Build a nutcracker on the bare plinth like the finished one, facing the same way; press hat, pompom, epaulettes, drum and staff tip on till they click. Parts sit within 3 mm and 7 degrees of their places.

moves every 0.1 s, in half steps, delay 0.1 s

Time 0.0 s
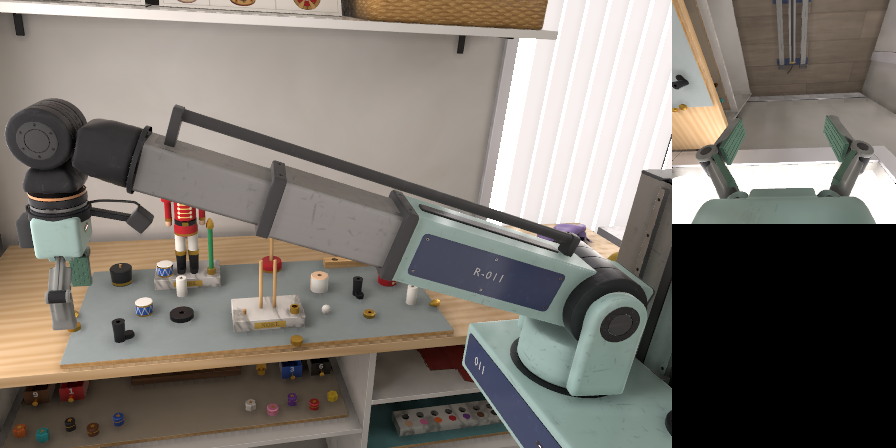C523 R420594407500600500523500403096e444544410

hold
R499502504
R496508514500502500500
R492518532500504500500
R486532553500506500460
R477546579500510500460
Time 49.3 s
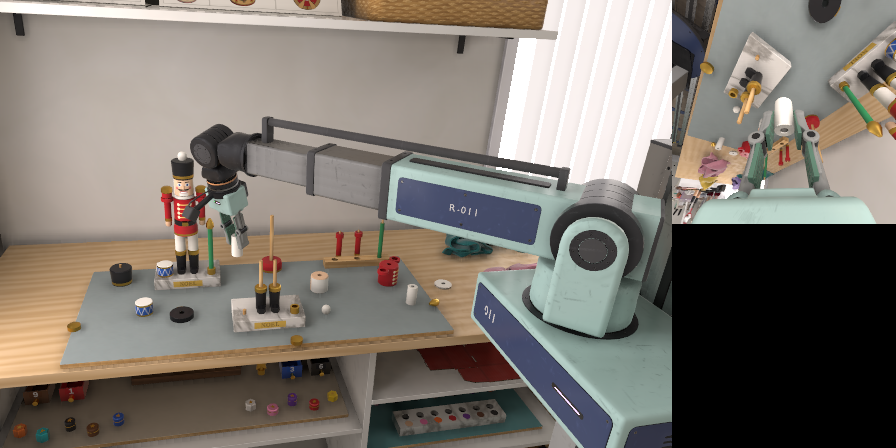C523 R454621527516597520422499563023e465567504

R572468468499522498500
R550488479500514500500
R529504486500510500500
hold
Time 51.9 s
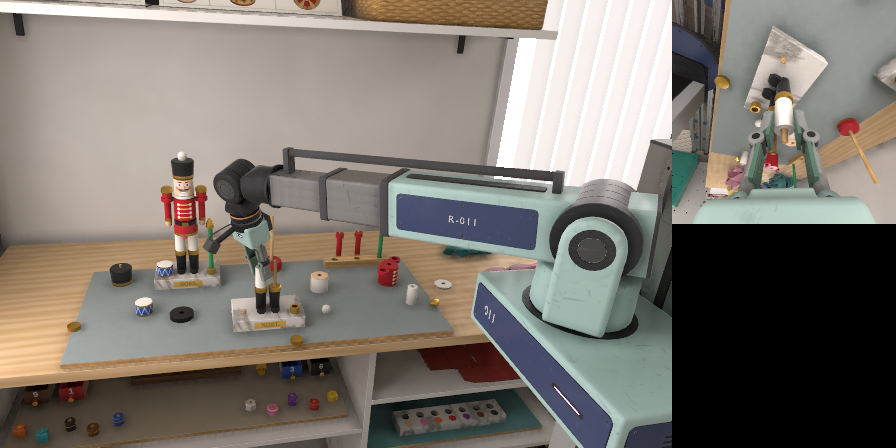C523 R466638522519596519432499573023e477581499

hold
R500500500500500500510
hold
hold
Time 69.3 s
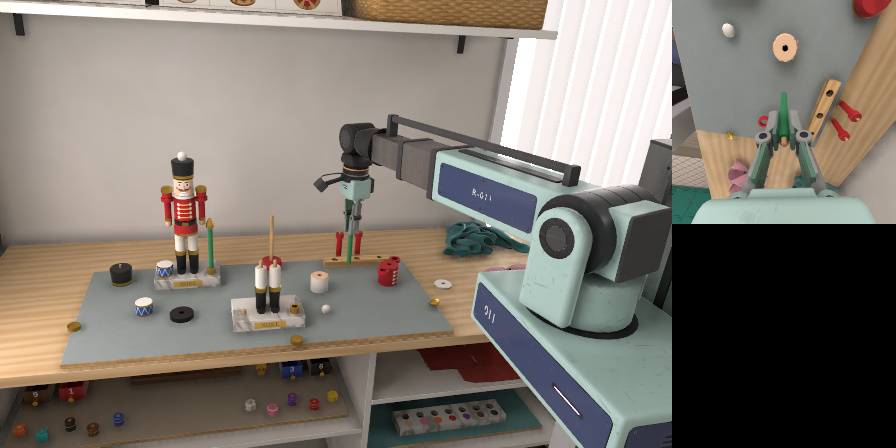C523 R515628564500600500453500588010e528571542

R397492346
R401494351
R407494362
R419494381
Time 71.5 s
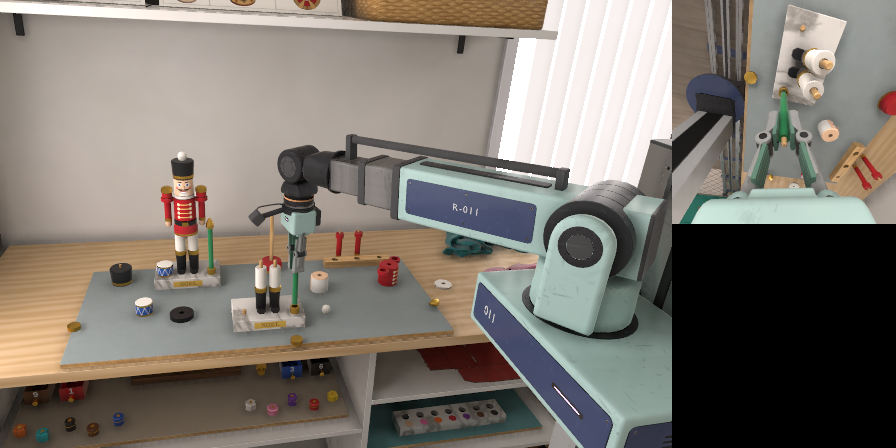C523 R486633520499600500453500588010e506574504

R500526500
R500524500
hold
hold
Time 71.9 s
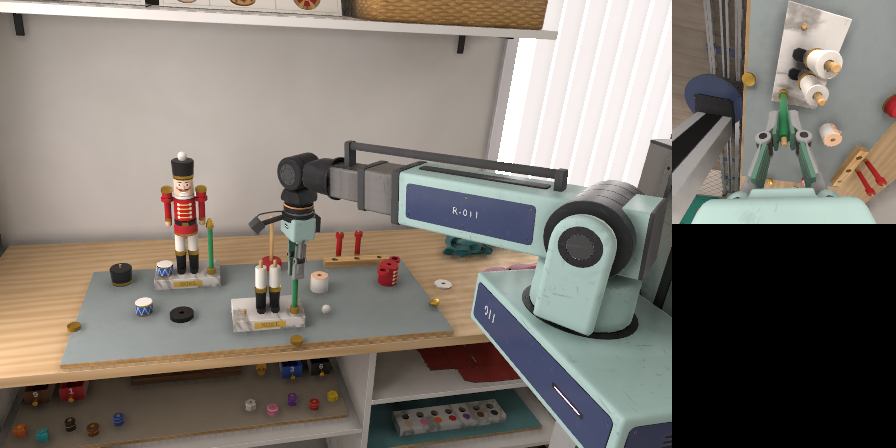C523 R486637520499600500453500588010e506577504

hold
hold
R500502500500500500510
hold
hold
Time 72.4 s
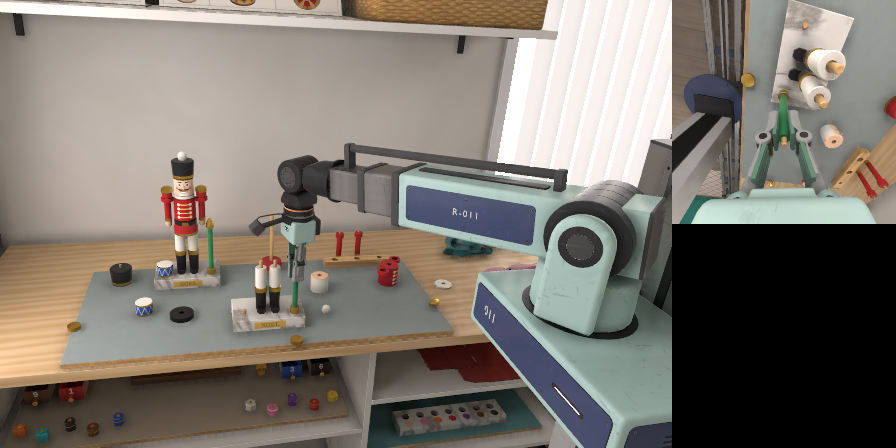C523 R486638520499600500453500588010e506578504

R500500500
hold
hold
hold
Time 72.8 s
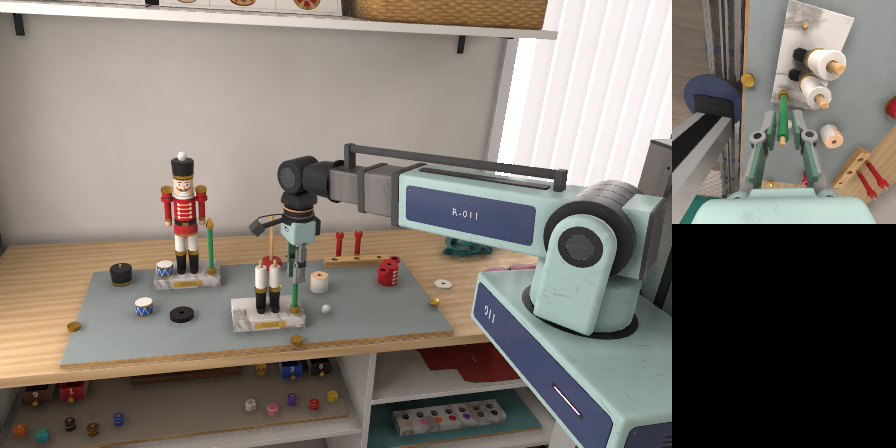C523 R486638520499600500453500588021e506578504

hold
hold
hold
R500490500
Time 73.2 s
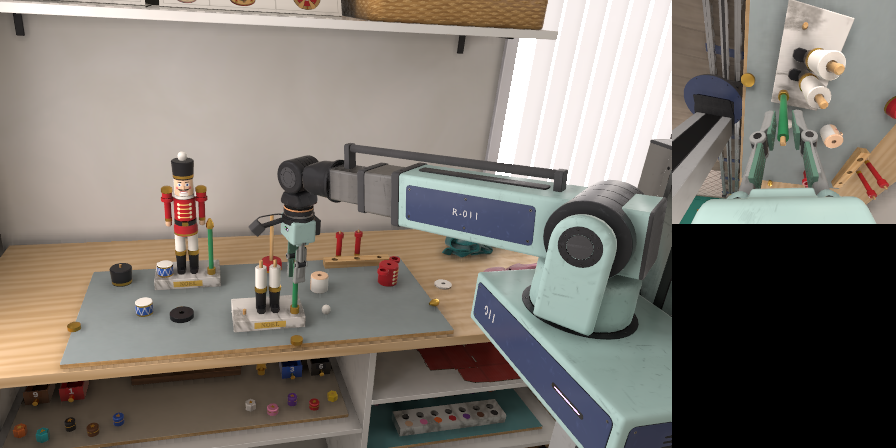C523 R486638520499600500453500588021e506578504

R500476500
R500450500
R500428500
R499414504
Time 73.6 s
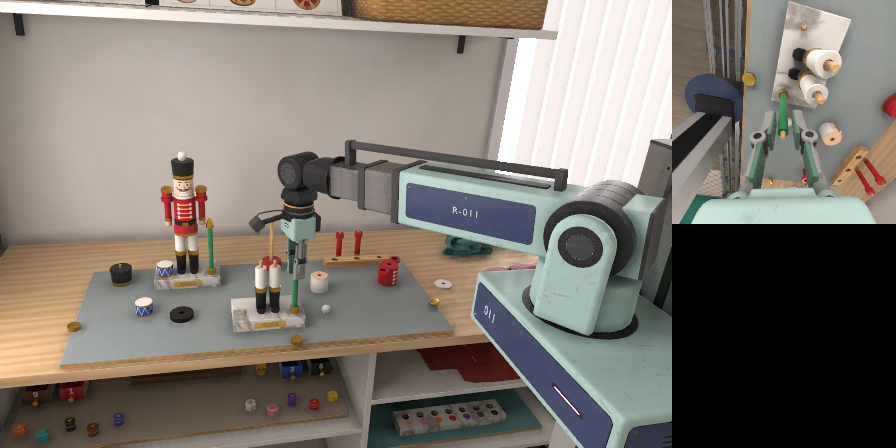C523 R486635520499600500453500588021e506576504

R495412512500500500504
R488424535
R479440564
R470462600
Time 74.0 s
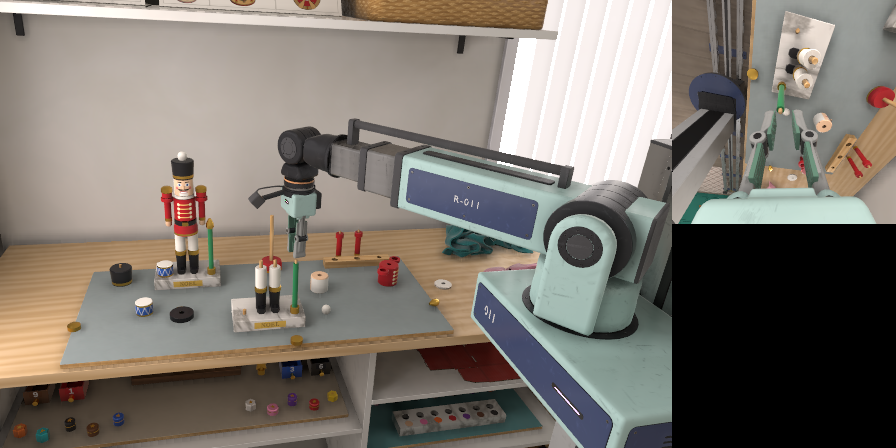C523 R485621522499600500453499588021e505565506

R459480631
R453492652
R448498664
R448500669
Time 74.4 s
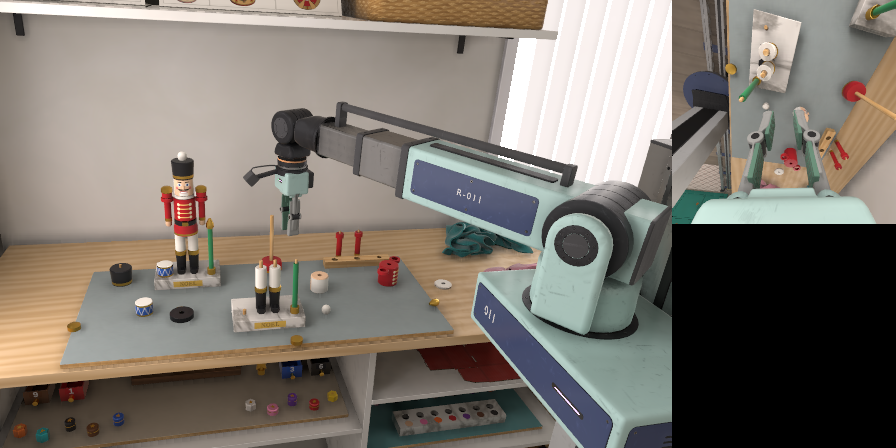C523 R480617539499600500453500588025e498561522

R448502670
R450504663501500497500
R454506650
R461512626
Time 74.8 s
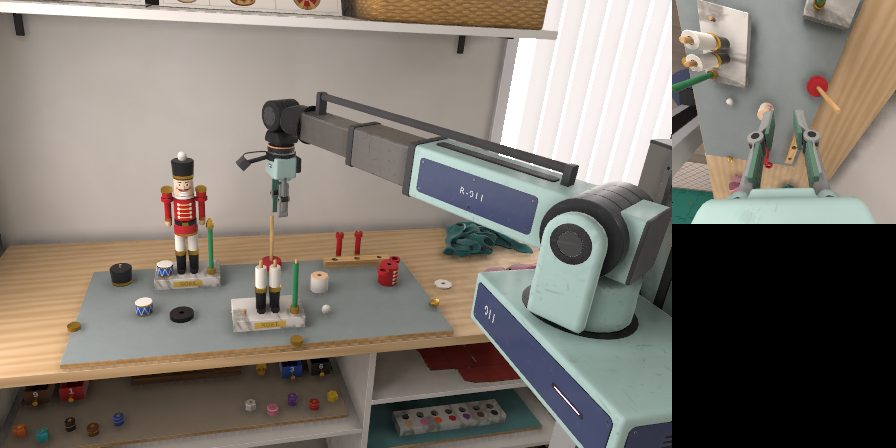C523 R471617565500600500453500588025e489561547

R470520600
R479526566
R490526539
R495518518
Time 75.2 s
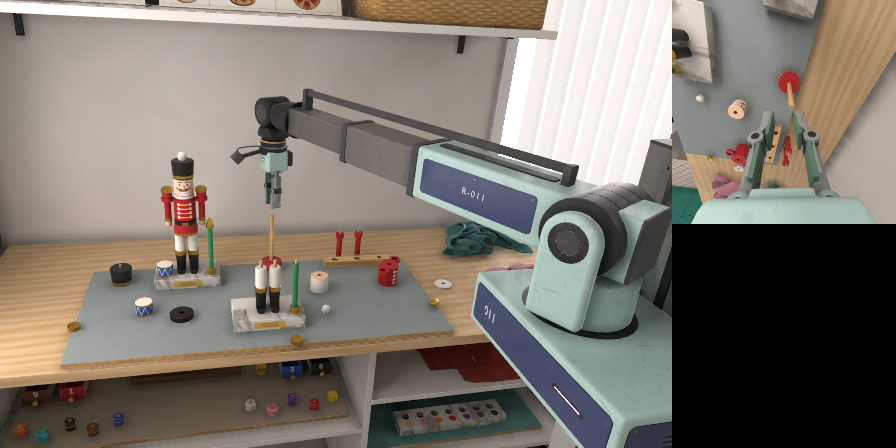C523 R466619583501600500453500588025e482563564

R498510507
hold
hold
hold
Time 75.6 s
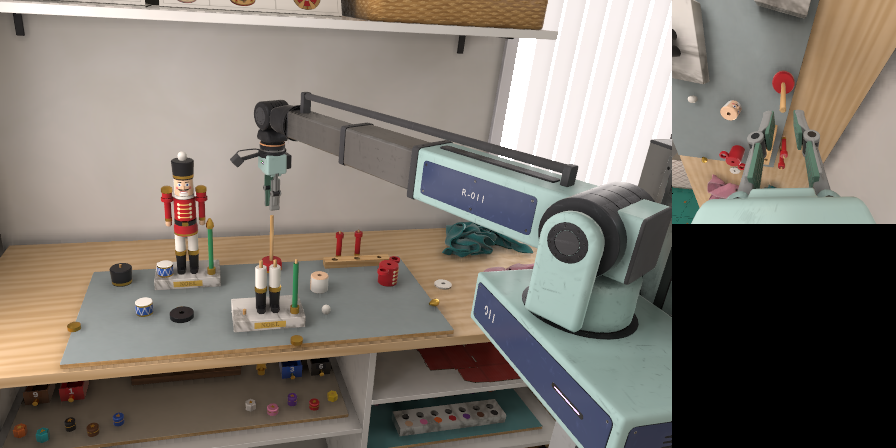C523 R465622585500600500453500588025e481565566

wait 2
R502510499
R502522499
R502544499501500502500
R502564499
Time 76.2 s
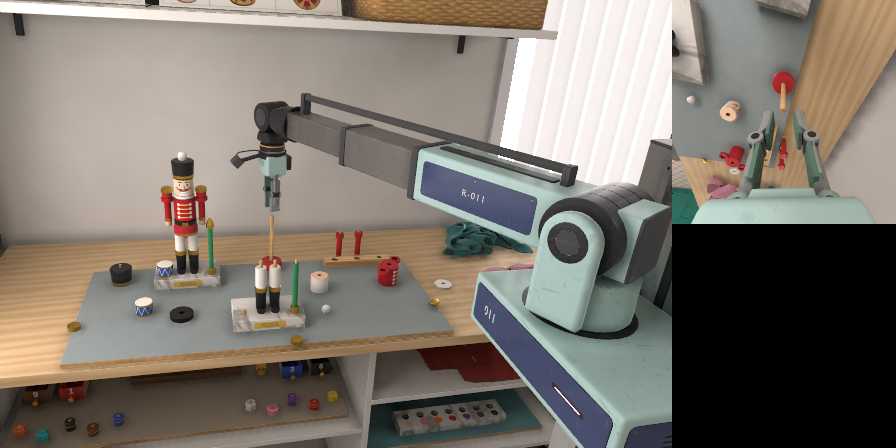C523 R465623585500600500453500588025e481566566

R501584497
R499592498
R499594498
R500584500
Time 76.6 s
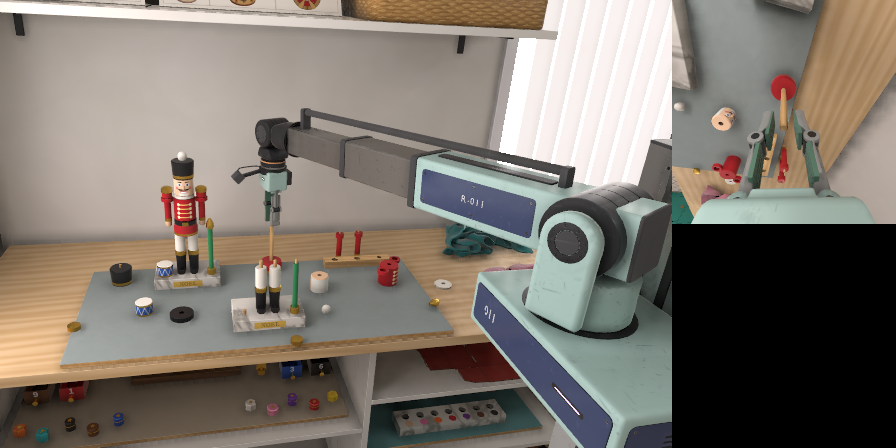C523 R465634585500600500453500588025e482576566

R500568500
R500548500
R500528500
hold
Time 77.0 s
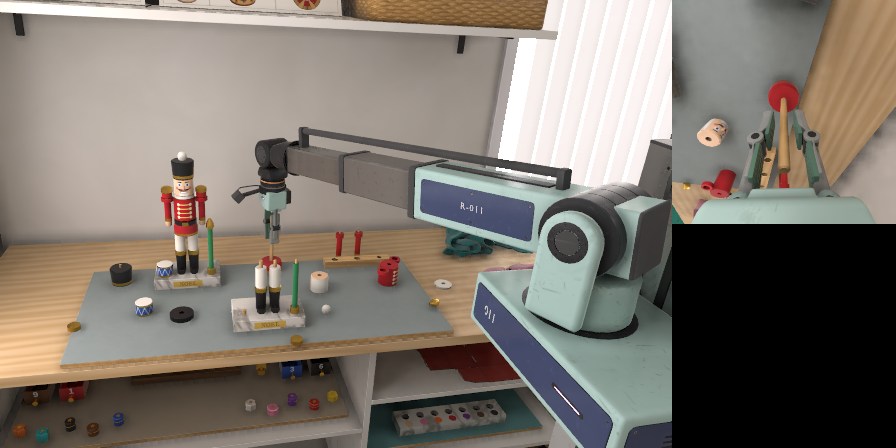C523 R465646585500600500453500588025e482586566

hold
hold
R500500500498500501475
hold
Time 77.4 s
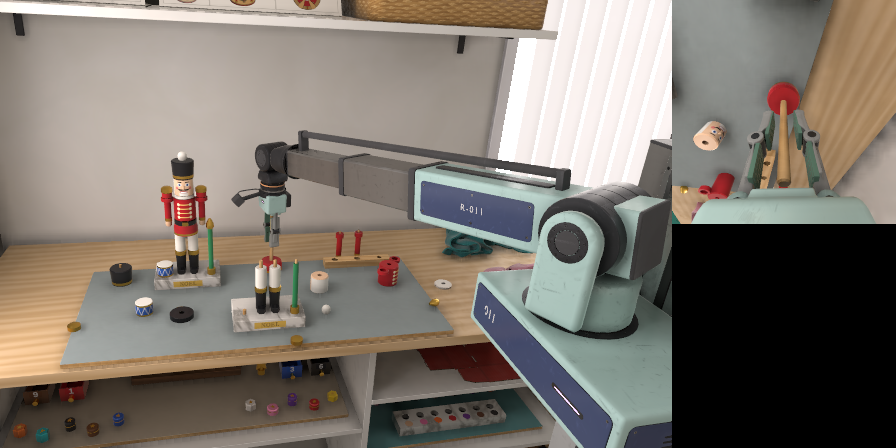C523 R465647585500600500453499588025e482588566

hold
hold
hold
hold
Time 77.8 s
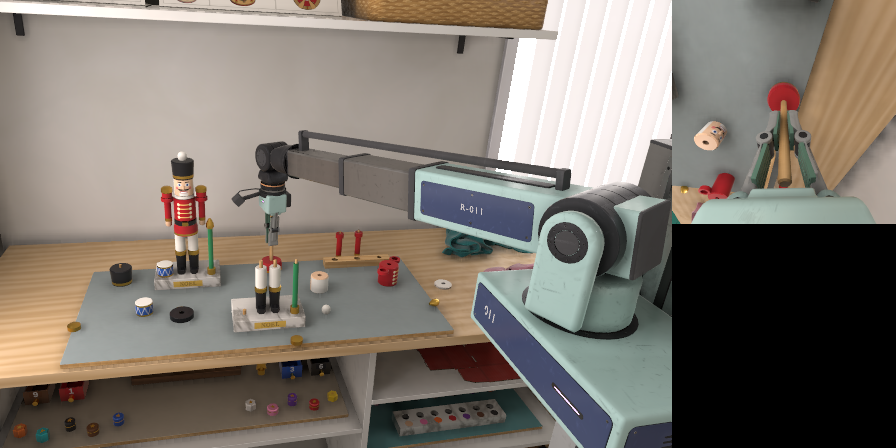C523 R465647585499600500453500588008e482588566

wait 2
R500490500
R499482498498500501500
R500470494490500508500
R500466487478500516500
R501462479464500524500
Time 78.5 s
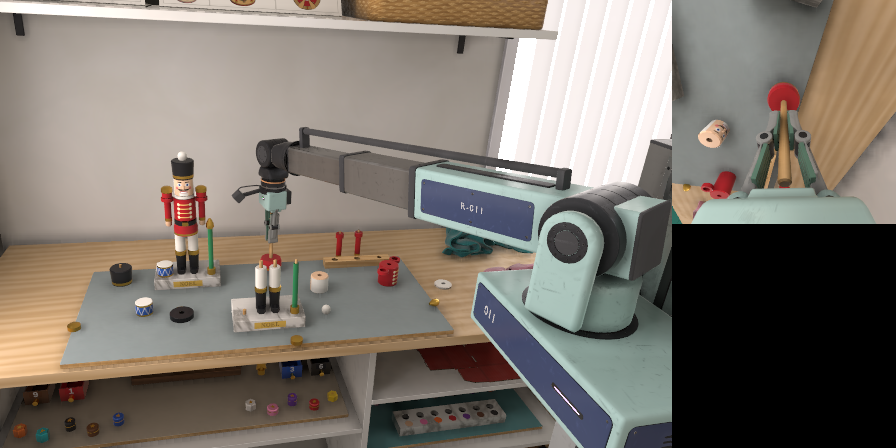C523 R465645584498600497453501588008e482586566

R499460471452500533500
R499460465442500540500
R498460461437498546500
R500462460433500547500
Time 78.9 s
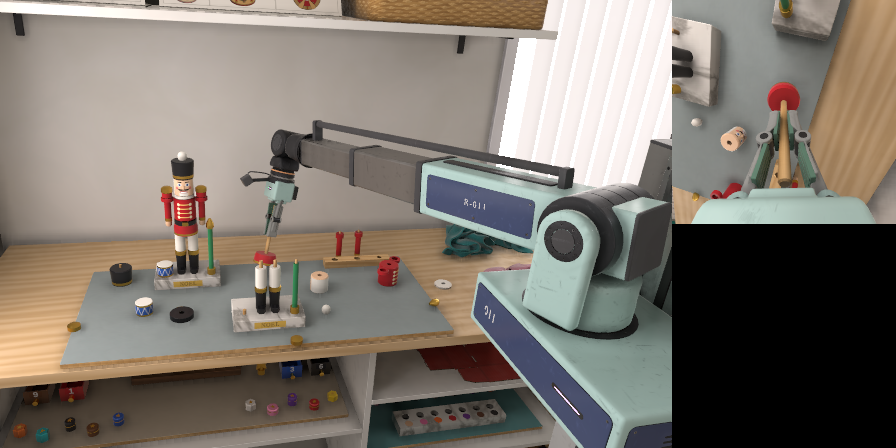C523 R465639580481594472452516586008e489583574

R500462460433500547500
R500462462435500544500
R501462464440498543500
R501466464449498536500
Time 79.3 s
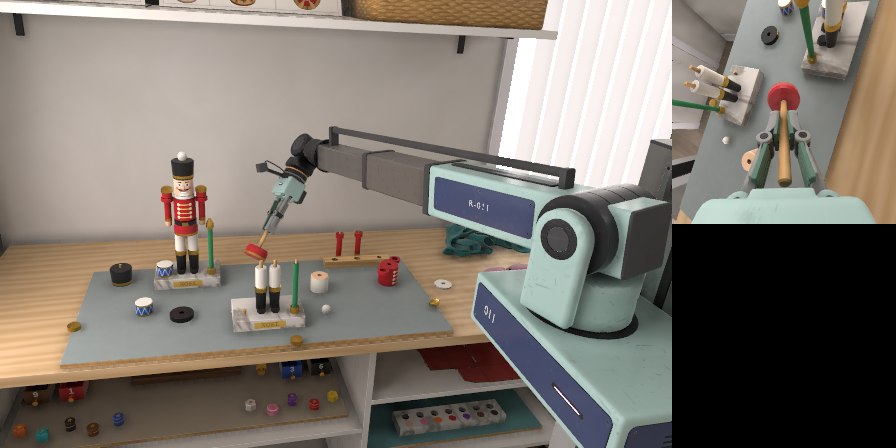C523 R465633573460571442446532578008e500588584

R502472468459500528500
R502476474469500521500
R502482480480500515500
hold
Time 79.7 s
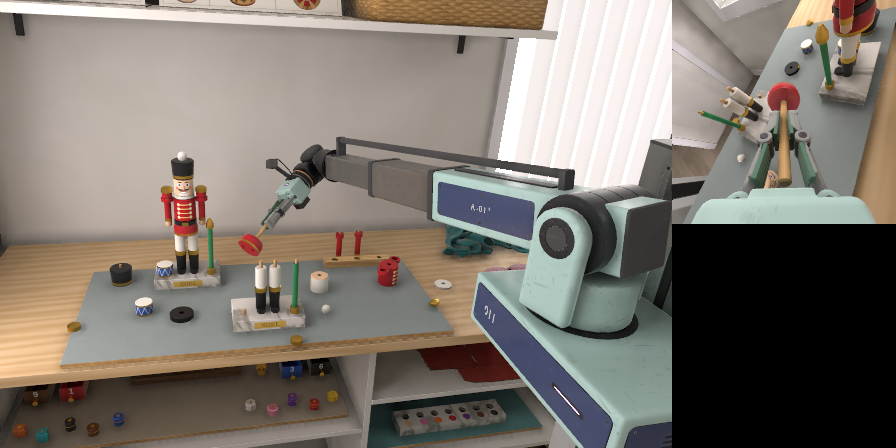C523 R465629568451550429440540569008e505595588

R500494494495500504500
R499498498
hold
hold
R500492500502500499500
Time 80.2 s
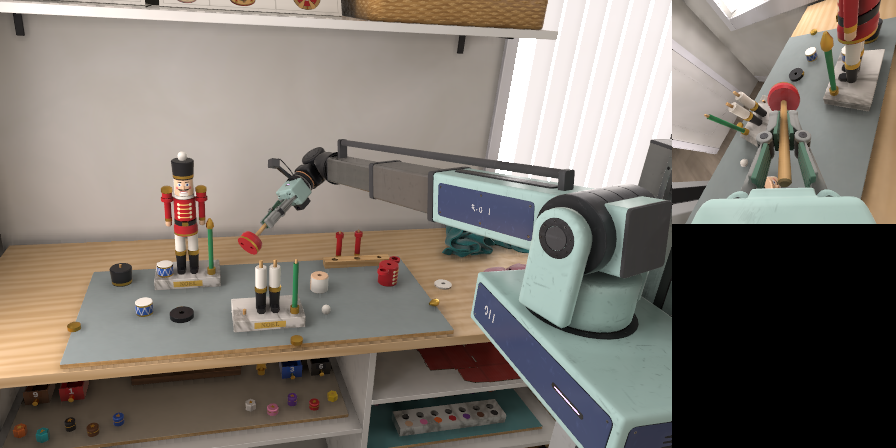C523 R465628567450546427439541568008e506597588

R501482497506498500500
R501466491515496499500
R501452483523492499500
R502440468535488497500
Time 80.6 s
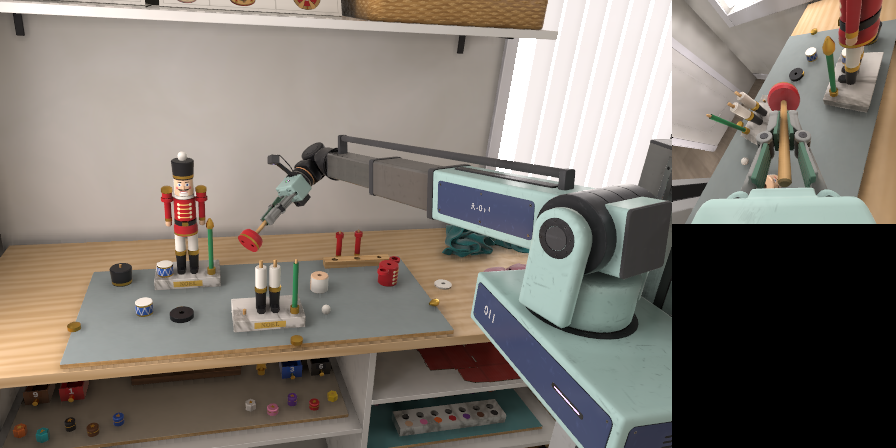C523 R465625567451550429438538569008e506594587

R503436453547482497500
R507440437555476495500
R508448428561472493500
R509456424564468490500
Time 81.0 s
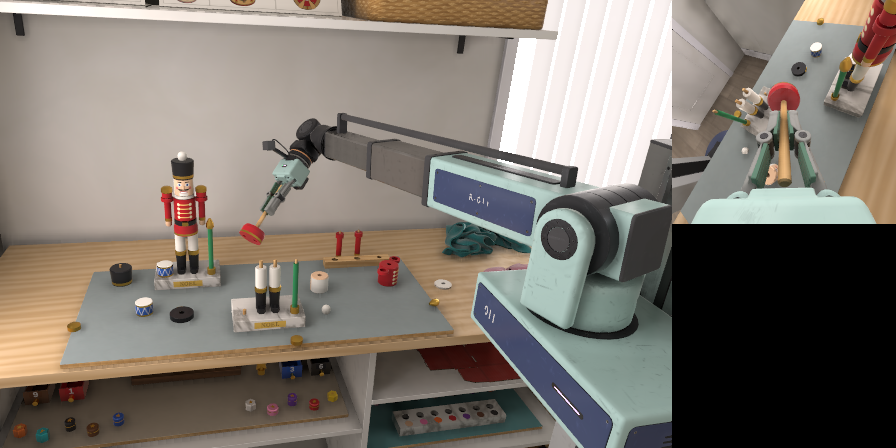C523 R466615560459567439432522570008e504578576

R508464422564466490500
R509468419563462486500
R509472419560460485500
R509472417559460481500
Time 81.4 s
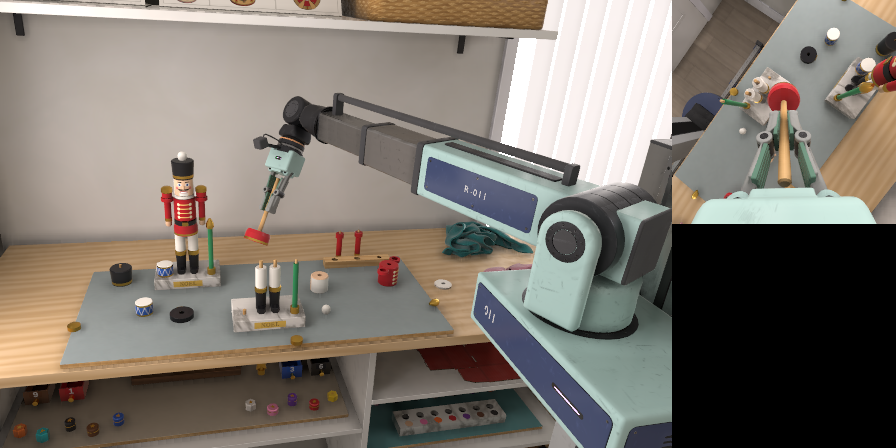C523 R467609547473587459420504560008e499562554

R510472415556460479500
R510474415550462479500
R509478417544466479500
R507490426534472481500
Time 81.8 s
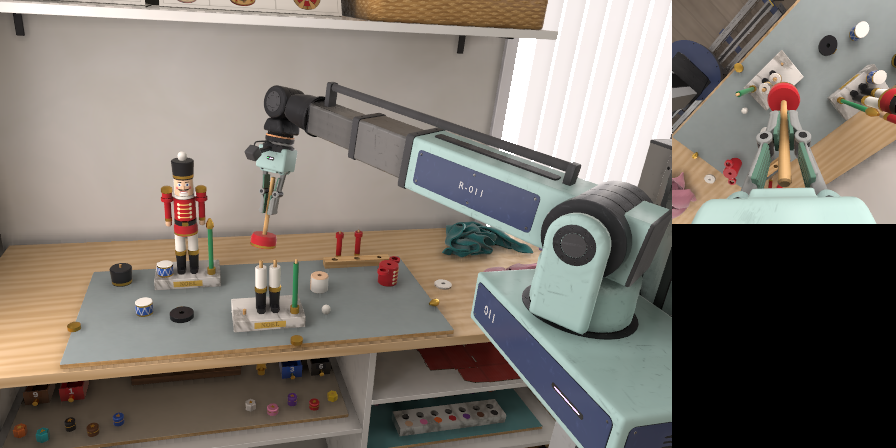C523 R469605534489598483409497542008e494553529

R506500435527478485500
R504508454517484488500
R503514472510490492500
R502512487505494496500
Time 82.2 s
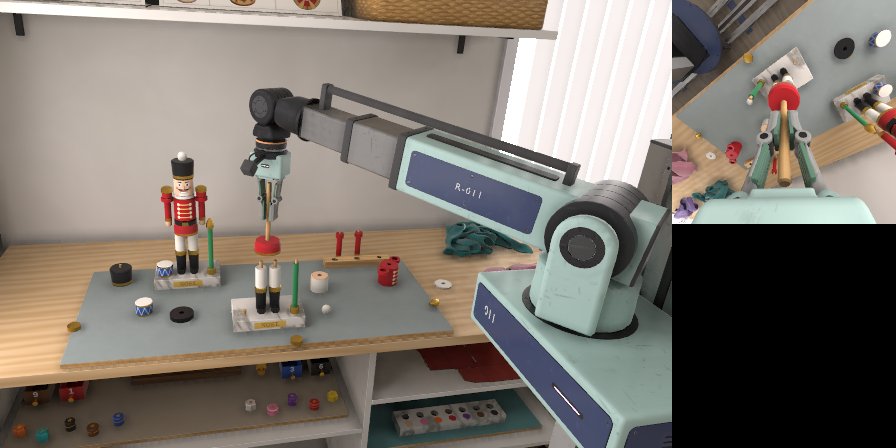C523 R470605524499600497405500531008e491551512

R500508494
hold
hold
hold
hold
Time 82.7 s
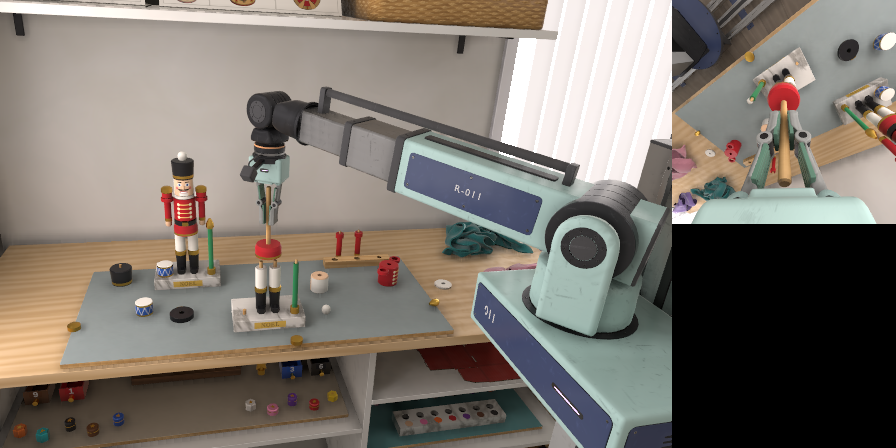C523 R470606523500600499404500529008e490552509

hold
R501508502502500499500
R501516502
R501522502503500501500
R500524500
R502526499
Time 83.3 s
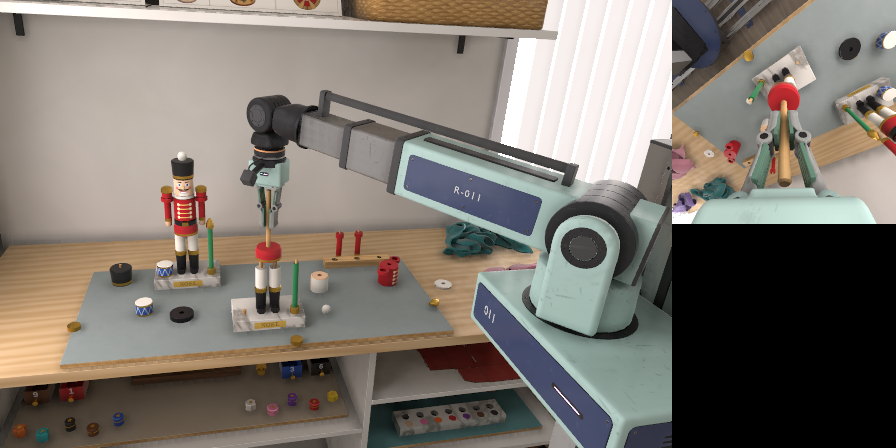C523 R470609523500600500404500529008e490554509

R502528499
R500526500
R500522500
R500516500
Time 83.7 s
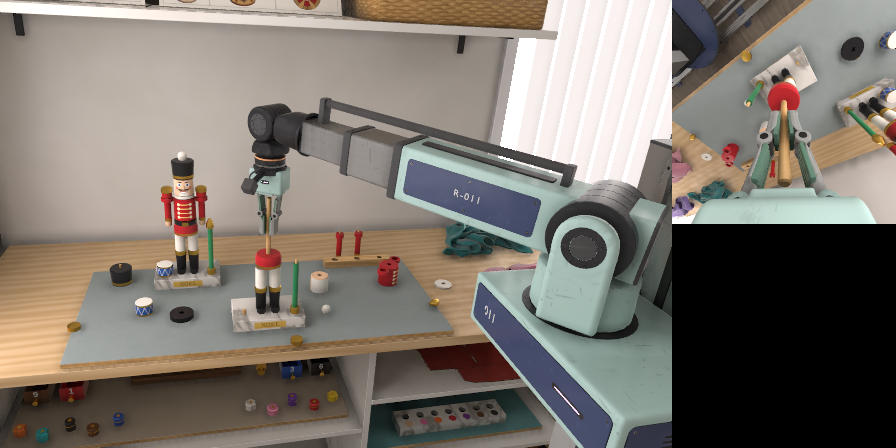C523 R470613523499600500404499529008e491557508

hold
hold
hold
R500502500500500500510
hold
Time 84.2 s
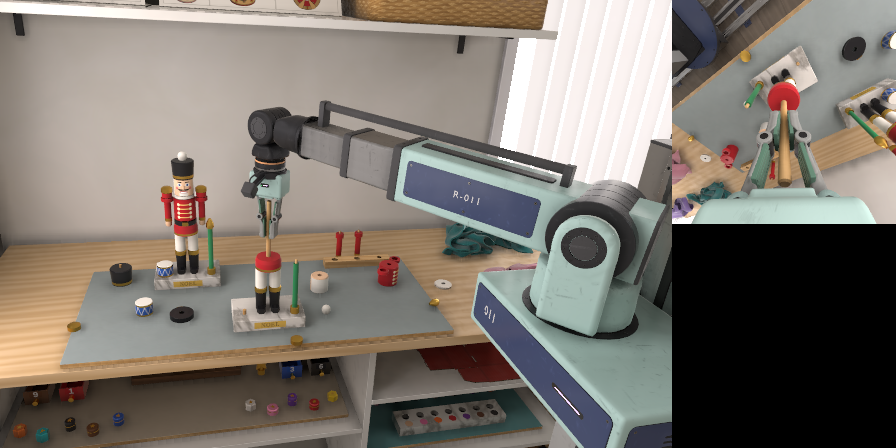C523 R470614523499600500404499529008e491559508

hold
hold
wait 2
R500490500
R500476500
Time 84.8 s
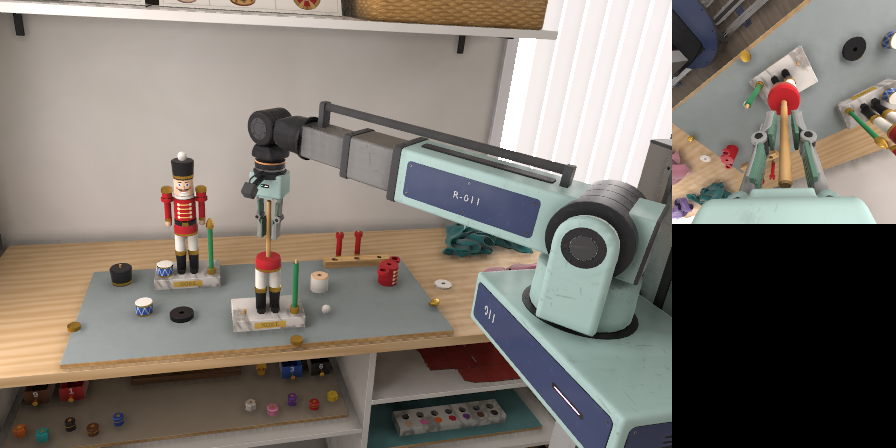C523 R470615523499600500404499529019e491559508

R500450500
R500426500
R500404500
R499390498
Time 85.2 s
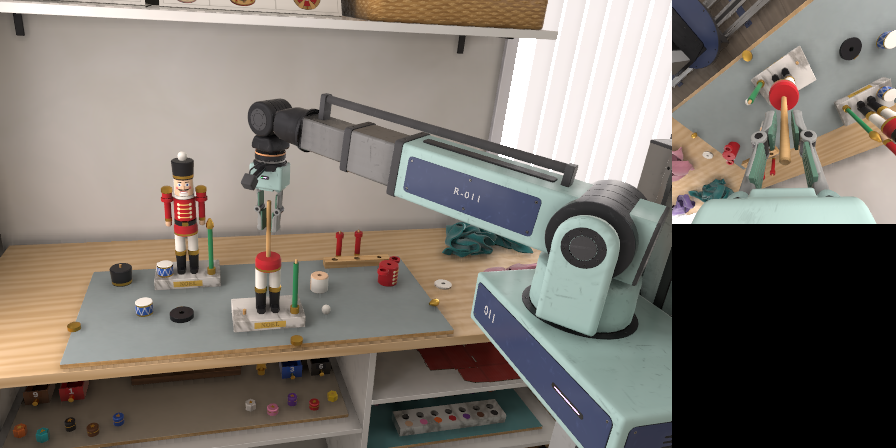C523 R470608523499600500404499529019e491554508

R497398497499498498500
R491416492499496498540
R482450485497492497540
R470484474497488497540
